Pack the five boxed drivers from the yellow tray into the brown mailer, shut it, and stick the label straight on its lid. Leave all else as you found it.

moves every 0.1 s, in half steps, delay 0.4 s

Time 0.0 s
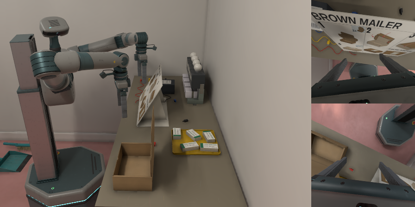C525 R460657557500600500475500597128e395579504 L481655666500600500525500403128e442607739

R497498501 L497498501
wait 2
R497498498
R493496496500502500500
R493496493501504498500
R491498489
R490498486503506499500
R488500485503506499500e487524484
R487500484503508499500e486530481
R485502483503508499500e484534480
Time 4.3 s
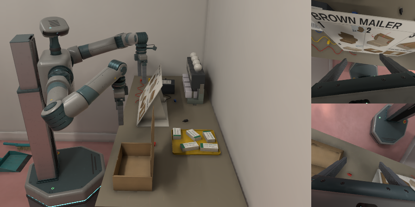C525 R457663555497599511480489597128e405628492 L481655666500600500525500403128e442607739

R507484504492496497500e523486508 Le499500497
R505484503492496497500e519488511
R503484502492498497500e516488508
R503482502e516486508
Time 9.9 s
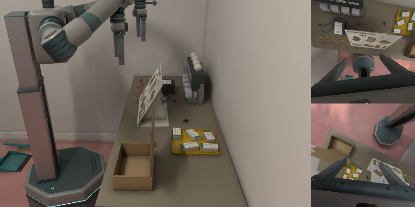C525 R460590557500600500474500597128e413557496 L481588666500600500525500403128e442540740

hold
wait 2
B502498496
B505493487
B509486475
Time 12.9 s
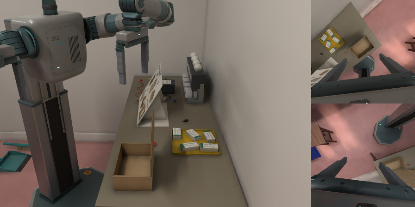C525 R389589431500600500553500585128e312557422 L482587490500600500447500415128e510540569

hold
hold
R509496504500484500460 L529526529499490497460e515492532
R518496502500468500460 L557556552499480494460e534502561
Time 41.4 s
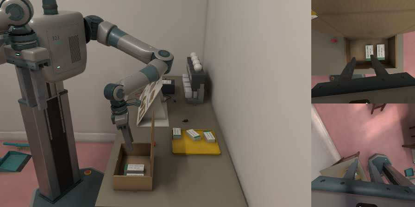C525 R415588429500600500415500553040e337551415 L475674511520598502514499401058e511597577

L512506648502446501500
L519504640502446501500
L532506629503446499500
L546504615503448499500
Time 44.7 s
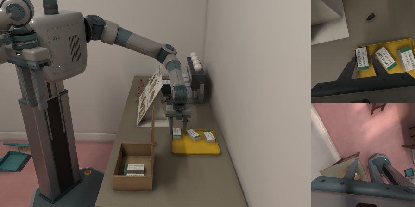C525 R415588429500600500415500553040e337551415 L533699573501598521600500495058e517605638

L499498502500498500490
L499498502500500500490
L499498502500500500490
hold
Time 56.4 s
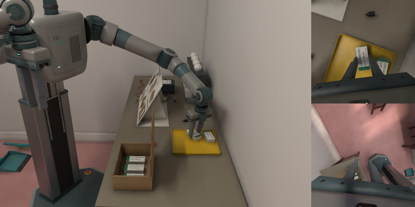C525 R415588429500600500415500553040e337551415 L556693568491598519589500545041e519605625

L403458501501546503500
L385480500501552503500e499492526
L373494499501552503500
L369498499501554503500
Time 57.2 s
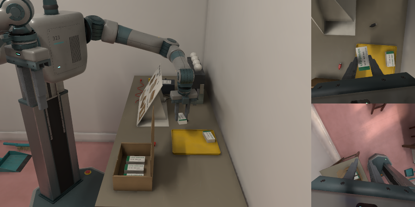C525 R415588429500600500415500553040e337551415 L531675567499598520599499511041e521596637

L371500496500554500500
L373500492500554500500
L381500483501554503500
L391500473501552503500
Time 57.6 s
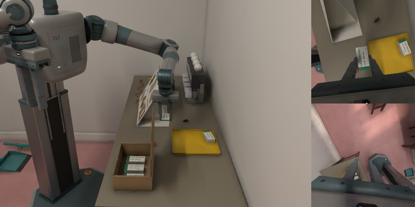C525 R415588429500600500415500553040e337551415 L511675567504598520598499481041e520598637

L404500460501552503500
L417500445500554500500
L431500430500554500500
L444498415500554500500
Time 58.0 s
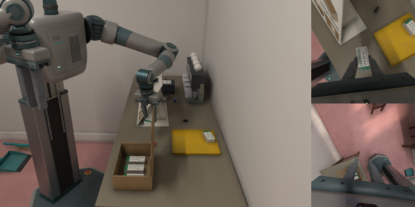C525 R415588429500600500415500553040e337551415 L492675564510598518588500453041e520602629

L458498400499552502500
L469498388499552502500
L477500379499554502500
L482500372500554500500
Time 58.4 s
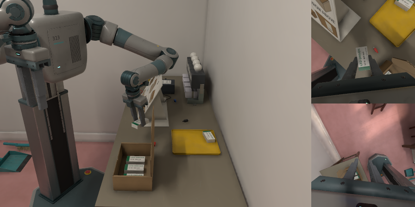C525 R415588429500600500415500553040e337551415 L480676554515598515571500430041e518605613

L486500370498554499500
L487498369497554501500
L487498369497554501500
L487498369497554501500
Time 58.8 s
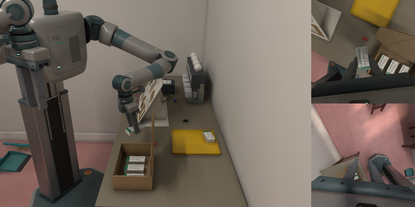C525 R415588429500600500415500553040e337551415 L476676535518598511548501412041e516604595

L487498369498554499500
L485498375498552499500
L489496408497538501500
L494496448
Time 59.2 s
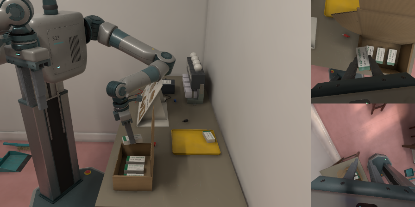C525 R415588429500600500415500553040e337551415 L474676514520598505520501402041e511600578

hold
L499498497
hold
hold
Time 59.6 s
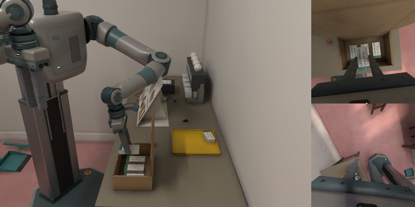C525 R415588428500600500415500553040e337551415 L472676497520598500497501400041e506597567

hold
hold
L515534503
L531570501
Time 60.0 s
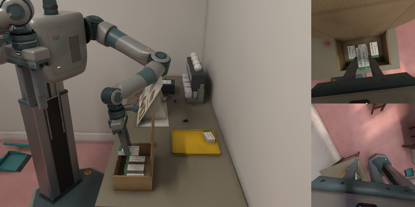C525 R415588429500600500415500553040e337551415 L472676497520598499496500400041e506597567

L535600502
L529604500498500499500
L518580502
L508552503
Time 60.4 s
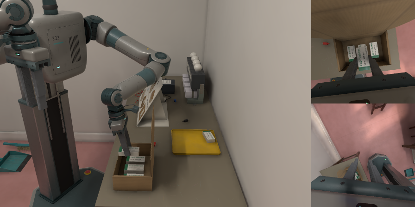C525 R415588429500600500415500553040e337551415 L474680497520598500496500400041e506599568

hold
L501510503500500500511
hold
hold
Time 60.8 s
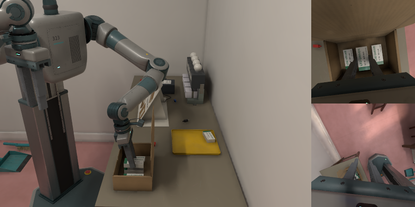C525 R415588429500600500415500553040e337551415 L478694496520598499496500400041e503606569

L499498502
hold
hold
L491452503
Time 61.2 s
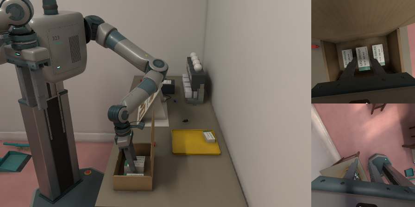C525 R415588429500600500415500553040e337551415 L478696497520598500496500400052e503607569

L484408506498498499506
L478376522498496499500
L479380546500490500500
L488412583501478498500
L497448616501466498500
L507478641501456498500
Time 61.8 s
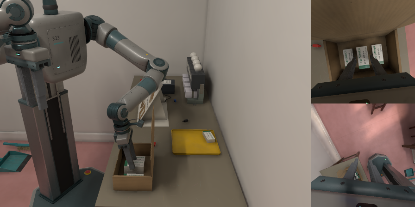C525 R415588429500600500415500553040e337551415 L476688497521598499497500400058e505601569

L510494654498452499500
L513502658498452499500
L512504659501452498500
L514504659501452498500
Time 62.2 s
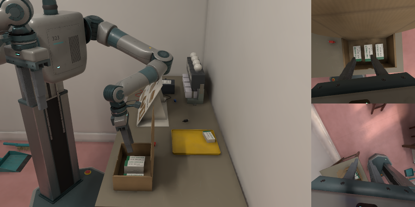C525 R415588429500600500415500553040e337551415 L474675509521598501509499400058e512597578

L518506656501452498500
L532506646501450498500
L550506634501448498500
L573504611498448499500
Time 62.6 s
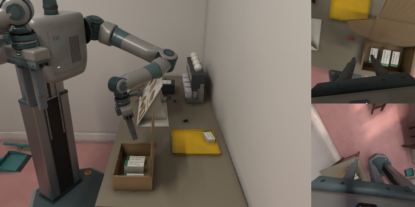C525 R415588429500600500415500553040e337551415 L476675533521598505534497406058e517601596

L593504588498448499500
L614504564499448497500
L630504543499450497500
L642504525499450497500
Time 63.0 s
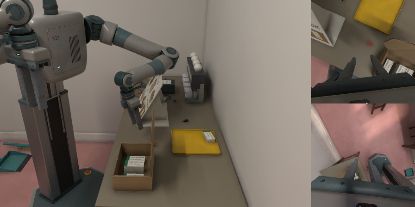C525 R415588429500600500415500553040e337551415 L482676555520597511558497419058e520602618

L648502517499452497500
L649502511498454496500
L650502509498454496500
L650502509498454496500
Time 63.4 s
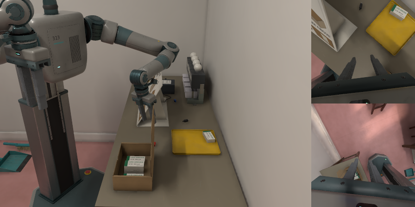C525 R415588429500600500415500553040e337551415 L500677565517597515578496438058e521598633

L650502509497454498500
L649502508497454498500
L649502508498454496500
L648502505498454496500
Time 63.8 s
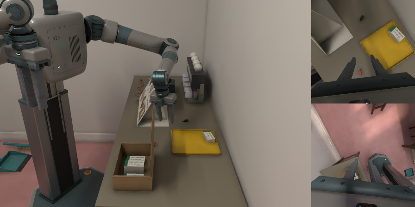C525 R415588429500600500415500553040e337551415 L523677567513597519592495460058e521595637

L648502505498454496500
L648502505498454496500
L641502505499458494500
L603502504499470494500
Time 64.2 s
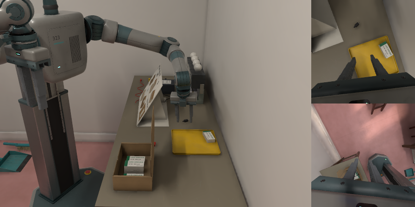C525 R415588429500600500415500553040e337551415 L547678568509597521599495485058e522594634

hold
hold
hold
L501498503499500497500
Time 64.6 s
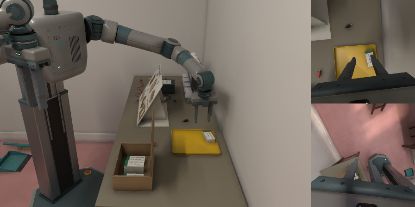C525 R415588429500600500415500553040e337551415 L570679568504598522599494510058e523593623

hold
hold
L499542494
L501582488
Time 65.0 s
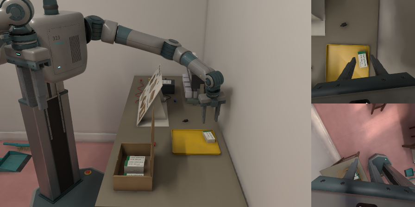C525 R415588429500600500415500553040e337551415 L575679569504597522599492514058e523593621

L499612487
L500612493
L499584497
L497552501
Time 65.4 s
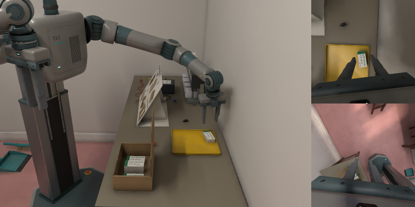C525 R415588429500600500415500553040e337551415 L575681568505598522599492515058e522596619

hold
hold
hold
L499500502500500500460
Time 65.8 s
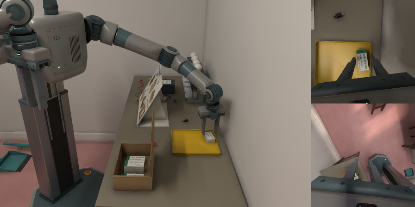C525 R415588429500600500415500553040e337551415 L575698567504597522599492515058e519603612

L499498502500500500460
L499498502500500500460
L499498502500500500490
L499498502500500500490
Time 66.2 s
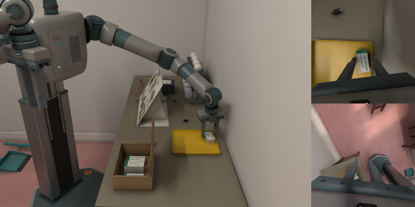C525 R415588429500600500415500553040e337551415 L575700567505597522599492515055e519604612

L499498502500500500490
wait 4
L499452502
L496406502
L486368503500502500500
L466364504499506502500
L433394503501520503500
